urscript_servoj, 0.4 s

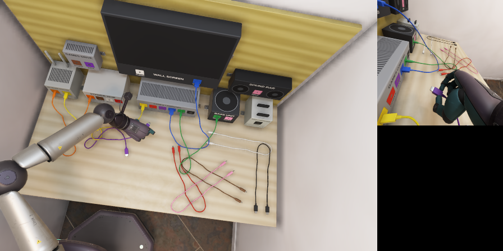R joints -33 71 -64 76 21 55 107, 637 -149 89, 29 -15 -95, -42 -91 2, 4, tips 18 33 107, 19 59 108, 6 46 62, -10 43 55, -22 42 51. Torso joints 620. Base. Camera 310 -265 1158, 33 -6 -94, 12 -99 11
servoj([-0.5727, 1.2354, -1.1252, 1.3307, 0.3601, 0.9561, 1.8720])
rq_move(243)
set_thumb([0.018, 0.033, 0.107])
set_index([0.019, 0.059, 0.108])
set_middle([0.006, 0.046, 0.062])
set_ring([-0.010, 0.043, 0.055])
set_little([-0.022, 0.042, 0.051])
set_torso([0.620])
set_base([0.000, 0.000, 0.0000])

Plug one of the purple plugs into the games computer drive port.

servoj([-0.4587, 1.1725, -1.0139, 1.4234, 0.3510, 0.5615, 1.5719])
rq_move(255)
set_thumb([0.020, 0.050, 0.096])
set_index([0.022, 0.042, 0.096])
set_middle([0.007, 0.046, 0.062])
